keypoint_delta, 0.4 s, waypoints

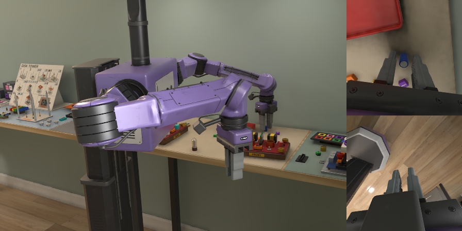R 133 416 894, 0 100 0, 35 0 -94, 16. L 409 576 1729, 0 100 0, 88 0 48, 31. Base. Camera 600, -1 28 96, 100 5 0

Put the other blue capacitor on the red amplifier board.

R499500500502500500501500500 L500502500473499485527500515 B500500500
